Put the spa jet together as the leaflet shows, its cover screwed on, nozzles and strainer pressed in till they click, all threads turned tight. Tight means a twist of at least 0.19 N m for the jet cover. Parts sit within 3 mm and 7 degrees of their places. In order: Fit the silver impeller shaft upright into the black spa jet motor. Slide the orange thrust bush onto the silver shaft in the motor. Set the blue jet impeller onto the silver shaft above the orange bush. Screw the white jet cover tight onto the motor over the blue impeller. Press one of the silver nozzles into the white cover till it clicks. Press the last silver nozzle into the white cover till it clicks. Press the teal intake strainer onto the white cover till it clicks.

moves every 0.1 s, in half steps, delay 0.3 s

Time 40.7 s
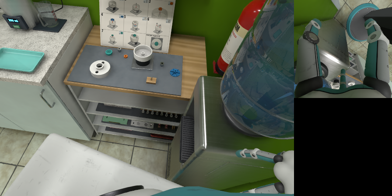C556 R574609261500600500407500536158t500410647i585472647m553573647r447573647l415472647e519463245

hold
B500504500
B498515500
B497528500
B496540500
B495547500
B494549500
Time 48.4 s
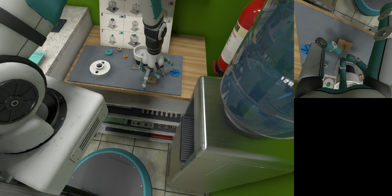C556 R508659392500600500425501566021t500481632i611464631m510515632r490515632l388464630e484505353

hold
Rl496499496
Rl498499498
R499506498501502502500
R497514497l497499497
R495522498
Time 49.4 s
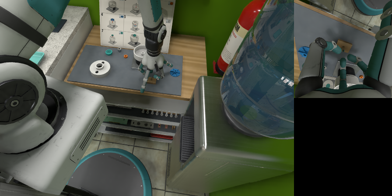C556 R508663392500600500425500566024t500480633i613463629m512516633r489516633l389464631e485509355

R501510497
hold
R499500498
hold
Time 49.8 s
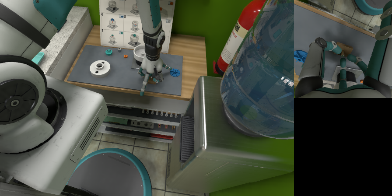C556 R507668392500600500425500566024t500480633i613463629m512516633r489516633l389464631e485512356

hold
Rt500502500m499499500r501498500l499499498
Rt500505500m497496500r503496500
Rt500505500r503496500
Rt500505500m497496500r503495500
Rt500505500m497496500r503495500
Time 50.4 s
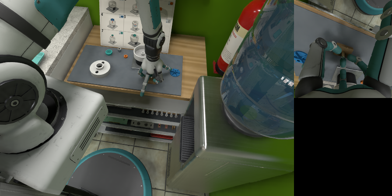C556 R507668392500600500425500566022t500481633i613463629m511516633r489515633l390464631e485513356

Rt500505500m497496500r503495500l496499496
Rt500505500m497496500r504495500
Rt500505499m497495499r504495500
Rt500502498m499498498r502498498
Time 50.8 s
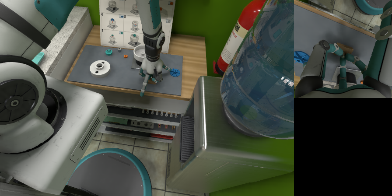C556 R507668392500600500425500566009t500488633i613463629m508511633r493509633l392464633e485512356

Rt500505495i496501503m497496495r503496494l498500498
Rt500509492i494502505m495494493r505494492l501501501
Rt500509492i494502505m494493493r505493492l504501503
Ri494502505m495494494l504501503
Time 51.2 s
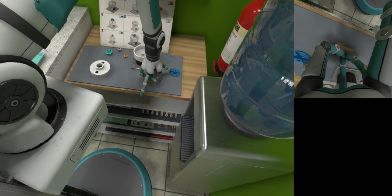C556 R507668392500600500425500566004t500490633i613463629m507509633r494507634l392465633e485512356

Ri494502505r505493494l504501503
Ri494502504m495494495
Ri494502504
Ri494502504l500500499
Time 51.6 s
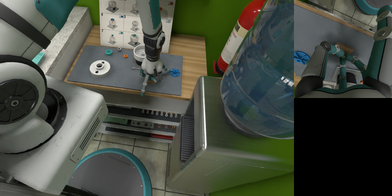C556 R507668392500600500425500566003t500491632i605466635m506508632r495507632l399467639e485513356

Ri494502504
R499494498i493502504
R499488498i493502504l497499498
R499478498i494502503
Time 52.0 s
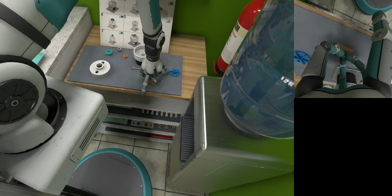C556 R507668392500600500425500566003t500491632i598468640m506508632r495507632l402468641e485513356

R500470500
R499464509
R494460519500502500500
R488454536500504500500
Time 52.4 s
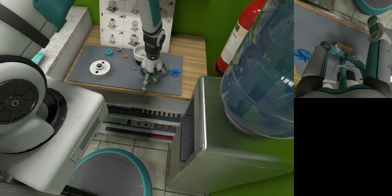C556 R507665392500600500425500567003t500491632i590470644m506508632r495507632l403468642e485510355

R481450554500504500500
R478448568500504500500
R478448574501504502500
R477454577501504502500
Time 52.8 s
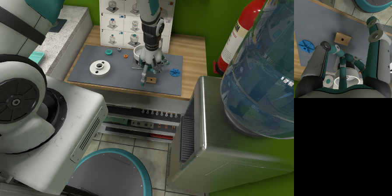C556 R505655400500600500427500568003t500491632i589471645m506508632r495507632l402468641e480504354

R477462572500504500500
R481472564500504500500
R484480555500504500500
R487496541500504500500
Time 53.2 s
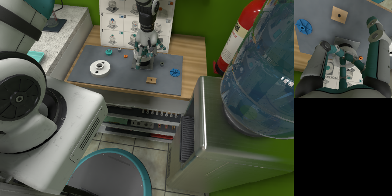C556 R500646415500600500429500570003t500491632i589471645m506508632r495507632l402468641e475503356

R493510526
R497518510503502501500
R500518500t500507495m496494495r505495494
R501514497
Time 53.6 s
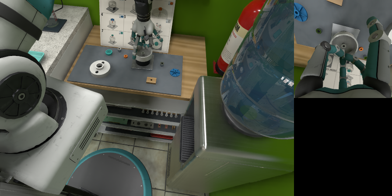C556 R497643426500600499431500572003t500491632i589471645m506509632r495506632l402468641e471506360

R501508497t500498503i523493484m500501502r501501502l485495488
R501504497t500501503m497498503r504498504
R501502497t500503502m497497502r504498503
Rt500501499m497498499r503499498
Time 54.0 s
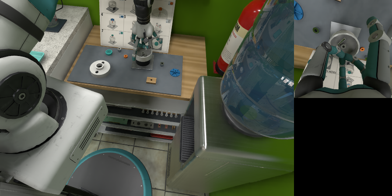C556 R496647427500600501431499573000t500494630i590470644m506506631r495504631l402468641e471509362

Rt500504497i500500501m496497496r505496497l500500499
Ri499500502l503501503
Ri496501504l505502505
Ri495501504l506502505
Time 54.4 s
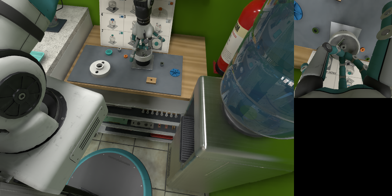C556 R496648427500600501431499573000t500493633i612464629m506506635r494504635l388464630e471510362

R501498497500502500500t500502497i497501503m498498497r504498497l504501503
R501496497500506500500t500493499i503499498m503506498r498507498l500500499
R502494499500510500500t500481500i507498494m508512498r490517499l494498495
R503494501500516500500t500477500i506498494m510516500r488519499l493498494
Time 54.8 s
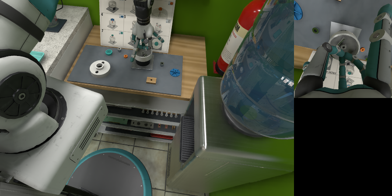C556 R496648427500600501432499573000t500493634i606465635m506506635r494504636l394465635e471510362

R506494504500524500500t500482500m510515500r489516498
R508494505500530500500t500492499m506510500
R511494507500532500500r497505499
R511494507500534500500i502499498
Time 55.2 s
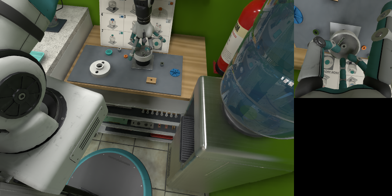C556 R497647428500600500442500581038t500471633i610464632m516521633r484521634l388464630e472510362

R512494509500534500500
R512496510500534500500i502500498
R512498510500534500500i504499496
R512498509500534500500i504499496
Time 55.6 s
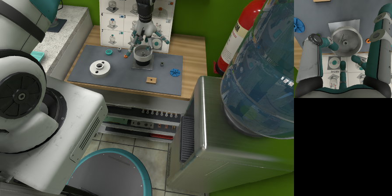C556 R499646430500600500464500593048t500468632i608464633m519526633r481526633l387464629e472512362

R512498509500534500500i507498494
R512500509502534499500
R512502510502534499500i504499496
R512502509500532500500i502499498
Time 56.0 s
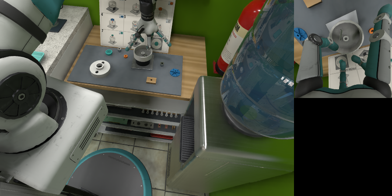C556 R501646432500600500487500599048t500468632i608465634m519526633r481526633l387464629e473513363

R508502505500530500500i502499498
R506504504500526500500
R505504502500520500500i501500499
R503504501500516500500
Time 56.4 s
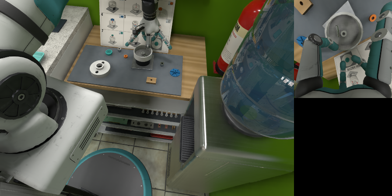C556 R504647435500600500513500599048t500468632i611464631m519526633r481526633l387464629e474516364

R502506499501512502500
R501508497
R501508497
R499506498
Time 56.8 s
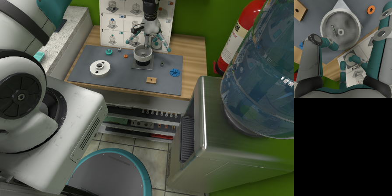C556 R505648436500600500528500596048t500468632i612464630m519526633r481526633l387464629e475519364

hold
hold
hold
R501510497501504497500
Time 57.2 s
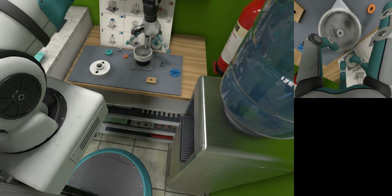C556 R505650436499600500529500596048t500468632i612464629m519526633r481526633l387464629e475520365

R504520499501508497500
R503524497500510500500
R504522499500508500500
R503522497
R501518497
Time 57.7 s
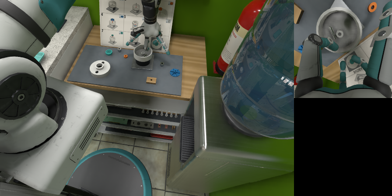C556 R505653436501600500531500595048t500468632i613464629m519526633r481526633l387464629e475522365

R501512497
R499508498
R498504494
R495502491t500499501
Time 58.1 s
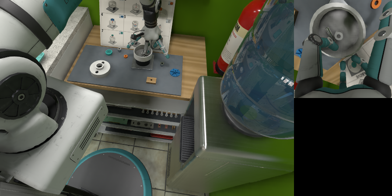C556 R505658436501600500535500594048t500468632i613464629m519526633r481526633l387464629e476526366

R494498489
R493496488
R491498486
R491496488500502500500
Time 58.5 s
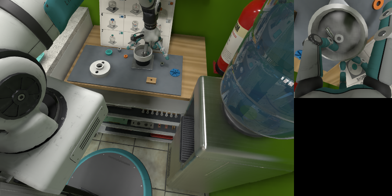C556 R505659435501600500535500594047t500469632i613464629m519526633r481526633l387464629e476526366

R495486491t500499501
R499476496
R501482497
hold
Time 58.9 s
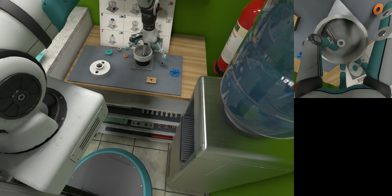C556 R503659433501600500535500593048t500468633i613464629m519526633r481526633l387464629e475523366

hold
hold
hold
R501488497
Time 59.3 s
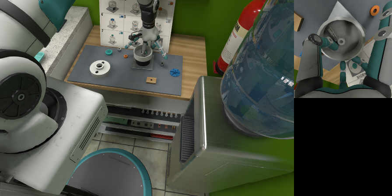C556 R503656433501600500536500593048t500468633i613464629m519526633r481526633l387464629e475521365

R501480497
R499472496
R495470493
R498478494
R501492496
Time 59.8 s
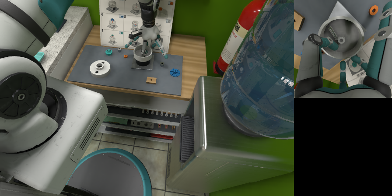C556 R503654433501600500536500593048t500468633i613464629m519526633r481526633l387464629e475520365

hold
hold
R496494489500498500500t500501499m499499500r501499500
R489490476500494500500t500505499m497496500r503496500
